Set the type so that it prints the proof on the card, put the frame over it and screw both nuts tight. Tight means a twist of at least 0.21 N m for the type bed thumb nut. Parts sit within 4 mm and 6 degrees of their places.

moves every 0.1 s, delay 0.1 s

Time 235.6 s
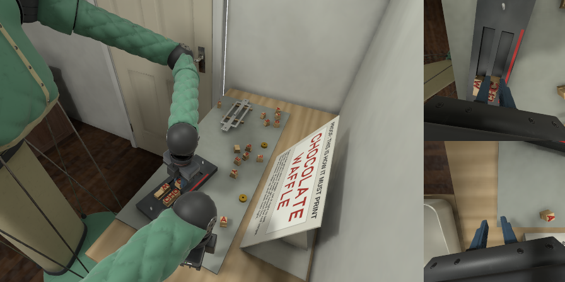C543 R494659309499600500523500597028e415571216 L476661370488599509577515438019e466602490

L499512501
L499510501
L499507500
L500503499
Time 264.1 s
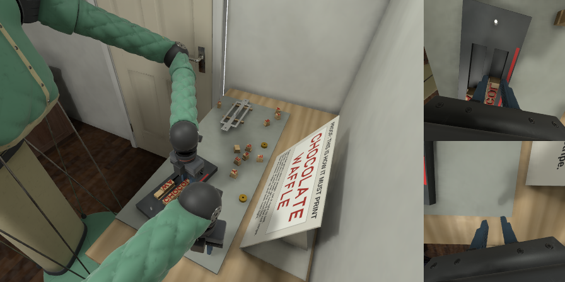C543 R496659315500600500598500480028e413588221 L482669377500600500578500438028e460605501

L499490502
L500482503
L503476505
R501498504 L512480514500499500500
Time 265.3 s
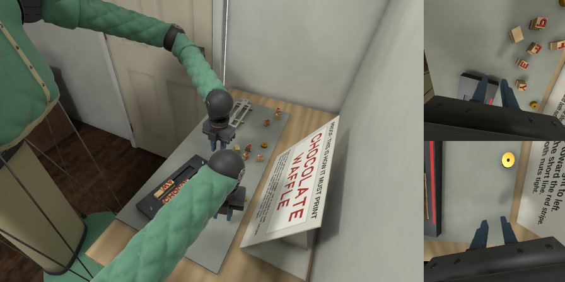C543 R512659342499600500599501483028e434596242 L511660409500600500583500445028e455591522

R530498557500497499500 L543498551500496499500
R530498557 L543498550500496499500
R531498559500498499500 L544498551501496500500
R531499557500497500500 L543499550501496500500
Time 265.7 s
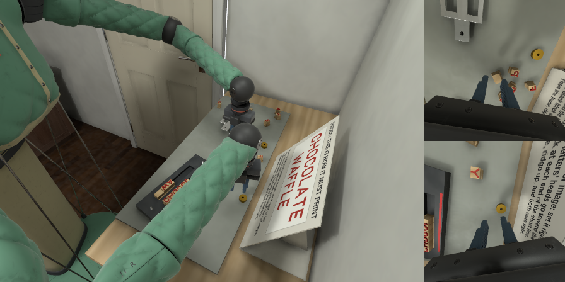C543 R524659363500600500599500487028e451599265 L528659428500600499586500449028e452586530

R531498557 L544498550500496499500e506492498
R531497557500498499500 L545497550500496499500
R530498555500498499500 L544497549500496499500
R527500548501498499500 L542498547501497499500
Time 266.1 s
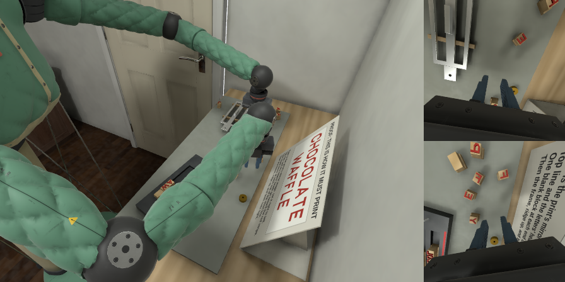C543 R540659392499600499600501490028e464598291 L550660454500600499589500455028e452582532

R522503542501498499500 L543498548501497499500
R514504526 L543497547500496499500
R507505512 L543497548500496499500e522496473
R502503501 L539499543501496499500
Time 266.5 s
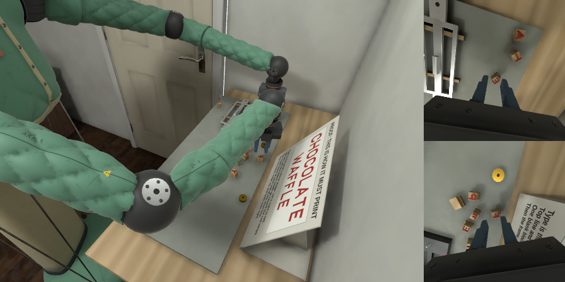C543 R550661410499600499600501493028e470596311 L570660475500600499591500459028e456580528

R498500498 L532501536501497499500
L521505523
L510506512501499499500
L502504502
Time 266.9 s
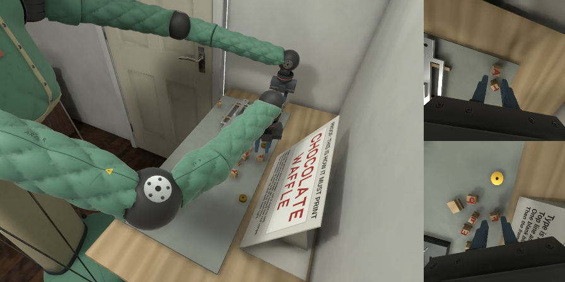C543 R550662411500600500600500493028e470596312 L584661491500600499593500464028e462579521

hold
hold
hold
hold
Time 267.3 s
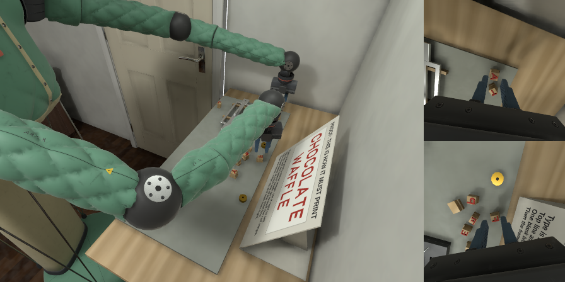C543 R550662411500600500600500493028e470596312 L585663492500600500593499464028e462579520

hold
R499499498
R499499497
R499499497
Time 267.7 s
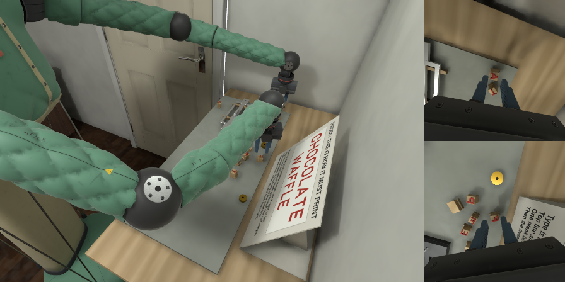C543 R550662411500600500600500493028e470596312 L585663492501600500593499464028e462579520

hold
hold
R499502499500499500500
R499506499500498500500
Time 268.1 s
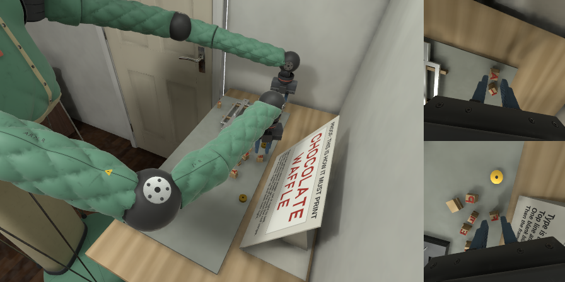C543 R551663410500600500600500493028e470596312 L585663492501600500593499464028e462579520

R498514500
R498520500500499499500
R499517499e496511516
R499510498500500500485
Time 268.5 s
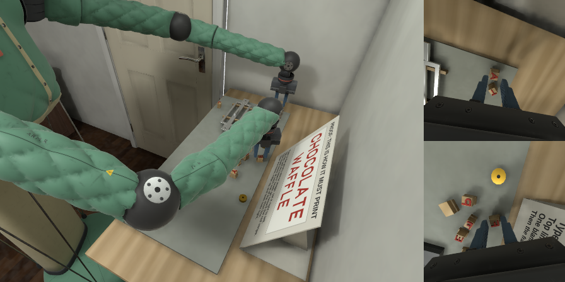C543 R550670410500600499600500495028e469598313 L585663492501600500593499464028e462579520

hold
R499500499
hold
hold
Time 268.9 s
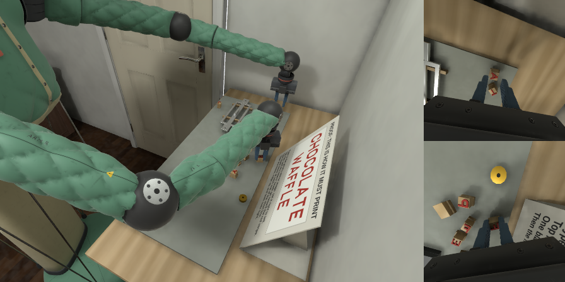C543 R551672410500600500600500495019e468600314 L585663492501600500593499464028e462579520

hold
R499495499500500500493
R499490499500500500504
R499480499
R497471499 L498497499
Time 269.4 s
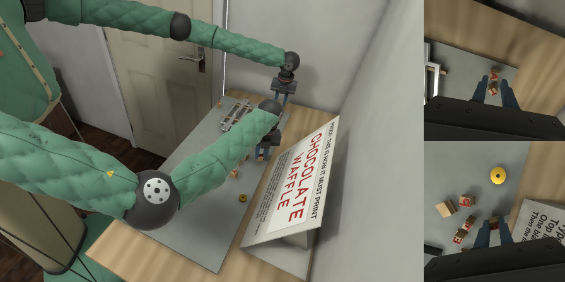C543 R551670410500600500600500495019e468600314 L585663492500600500593499464028e462579520

R490469496500502499500
R481473492500504499500
R466483486499507499500
R453493481499510499500
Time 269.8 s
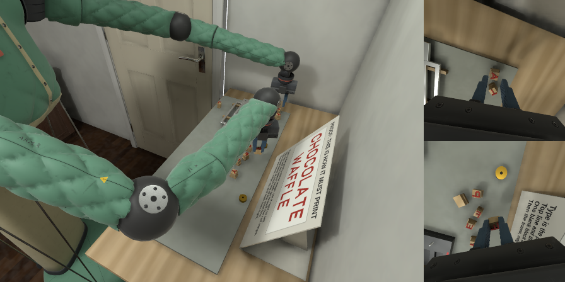C543 R547659409501600499600499492019e469596307 L585663492501600500593499464028e462579520

R442498477499512498500e482519466
R439498476498513498500e479520466
R438500476498514498500
R437500476498514498500
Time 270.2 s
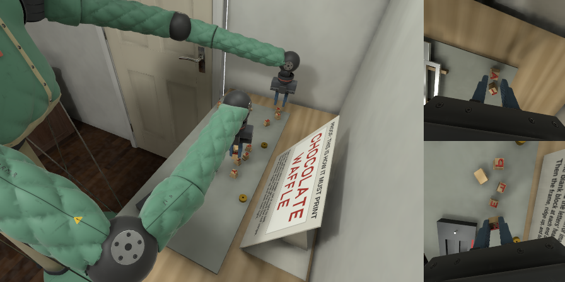C543 R521657399505600497596494473019e461603290 L585662492501600500593499464028e462579520

R438500476499513498500
R438500476499513497500
R436500475499514497500
R439499476499514497500e473517476
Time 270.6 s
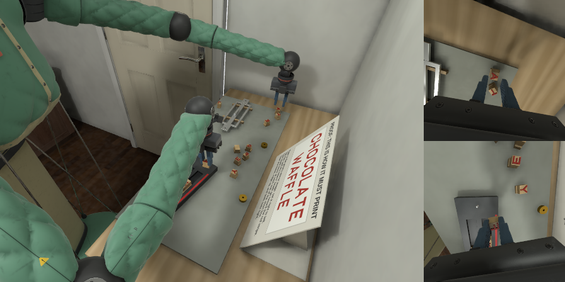C543 R495657389509599494588489454019e450609274 L585663492500600500593499464028e462579520

R444501477499512498500e473517479
R451503481499510498500e482506481
R469505488499506499500e496494488
R484507494499503500500e502492494
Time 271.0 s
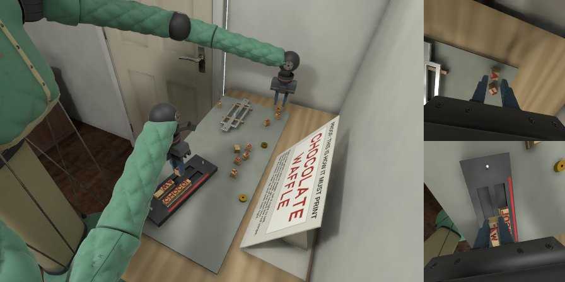C543 R474658381512599492580486442019e439614263 L585662492501600500593499464028e462579519

R495505497500502500500e503495498
R499501499
hold
hold
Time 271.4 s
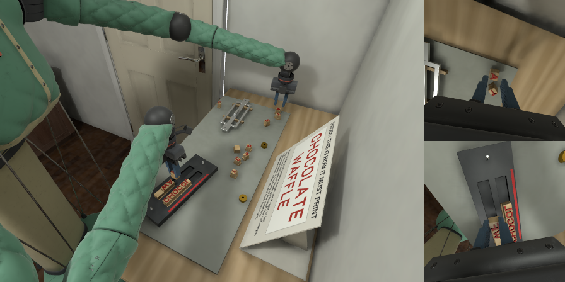C543 R471660379512599491578485439019e439612261 L585663492500600500593500464028e462580519

hold
hold
hold
hold
R500499500
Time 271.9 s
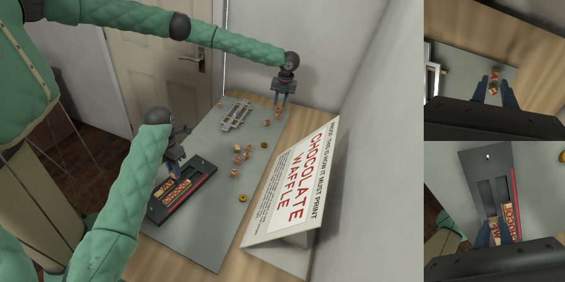C543 R470660379512599491578485439019e439612261 L585663492501600500593499464028e462579519

hold
R499499500
hold
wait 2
R498503498
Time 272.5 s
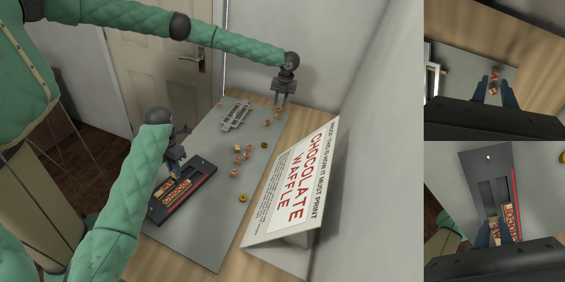C543 R471660380512599491578485439019e440612261 L585663492501600500593499464028e462579519

R498506498
R498510498
R499512499
R499511500
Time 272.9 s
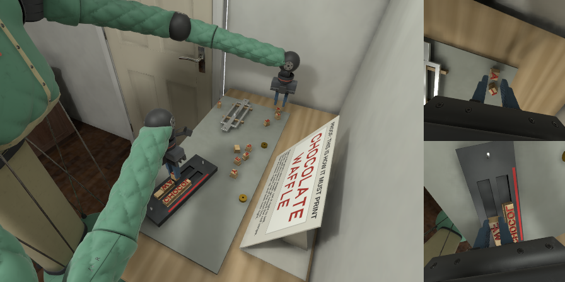C543 R470663379512599491578485439019e439613261 L585663492501600500593499464028e462579519

R499507500
R497503500
R496500500501500501500
R497500499504500504500
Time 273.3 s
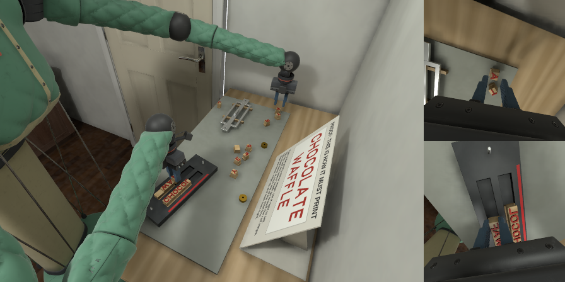C543 R470667380512599491578485439019e438614261 L585663492501600500593499464028e462579519

R498502498506500508500
R498504498506500508500
R499505498505500506500
R499503498
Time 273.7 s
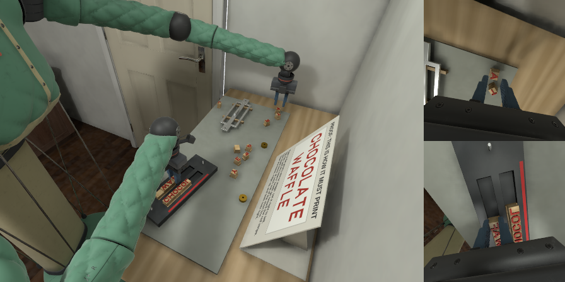C543 R470668379503600497578496438019e435615259 L585663492501600500593499464028e462579519

hold
hold
hold
L499501501
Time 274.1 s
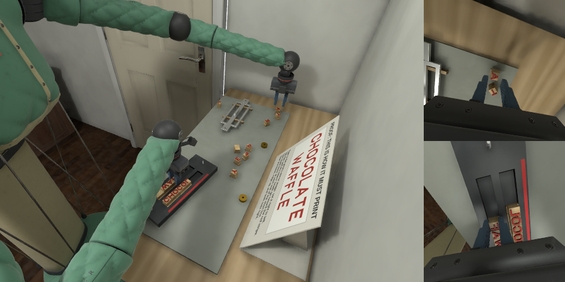C543 R470669379500600500579500438019e434615258 L585663492501600500593499464028e462579519

L499506503500499500500
L499514502
L499519501
L499516499
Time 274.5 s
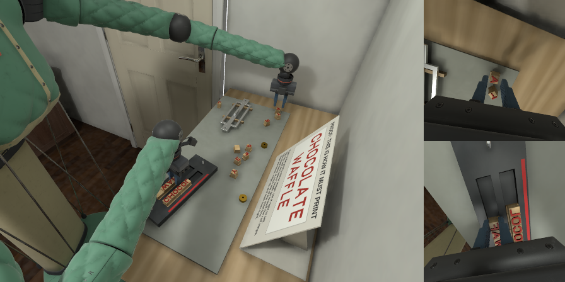C543 R470669379500600500579500438019e434615258 L585666493500600500594500465028e463581518

R499500499500500500515 L499509499501500500485
R499500499500500500509 L498503499
hold
hold
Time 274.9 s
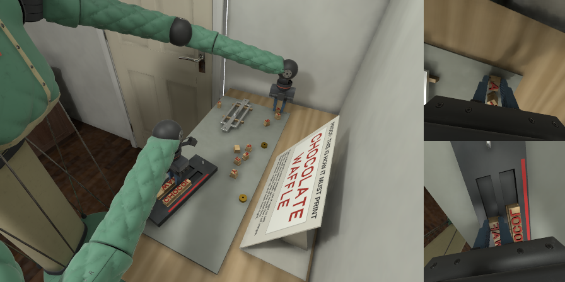C543 R470669379500600500579500438027e434615258 L585672493500600500594500465019e463584515

hold
L498497499500500500493
L498498499500500500504
hold
L499498499
hold
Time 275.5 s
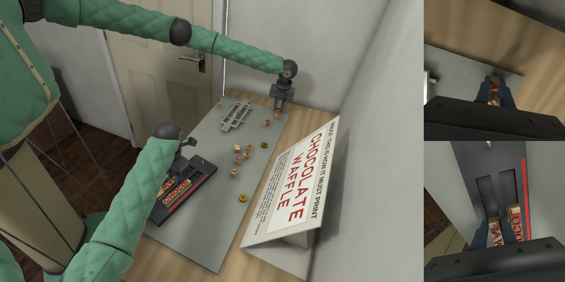C543 R470669379500600500579500438028e434615258 L585672493500600500594500465019e463584515

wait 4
L498497499
L498497497
L498497497
hold
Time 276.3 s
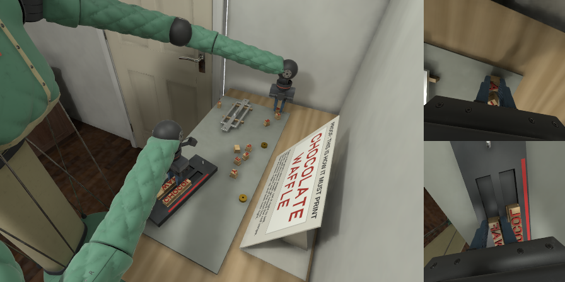C543 R470669379500600500579500438028e434615258 L585672493500600500594500465019e463584515

hold
R498495499 L499494499
R498490499 L499489499
R500481498500499500500 L498478499
R501476494500497500500 L497470498e505488498
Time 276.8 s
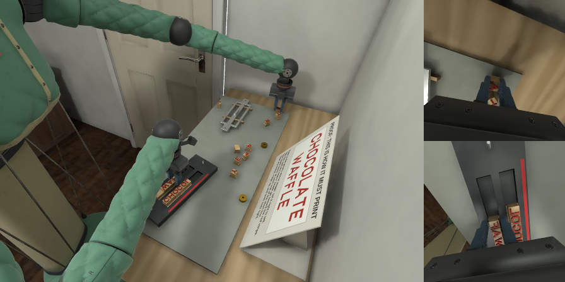C543 R470667379500600500579500438028e434615258 L585670492500600500594500465019e463583516

R505480482500491500500 L492468492
R509488468500483500500 L484473482500501501500
R515493453500475500500 L472484469500502501500
R519497442500469500500 L463492457501504502500
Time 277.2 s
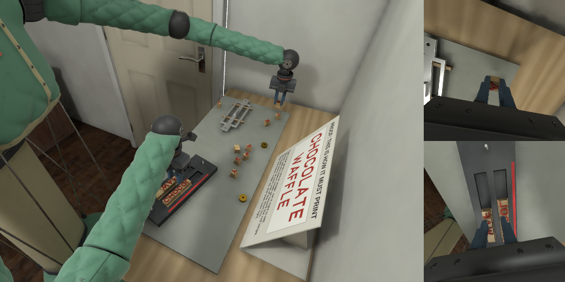C543 R472660372500600500586500450028e435608251 L582659489500600500593500464019e461578523

R521499436500467500500 L456498451501504502500
R521499436500466500500 L454499448501504502500e496506502
R522499436500465500500 L453499449501504502500
R521499438500466500500 L455498449500504503500
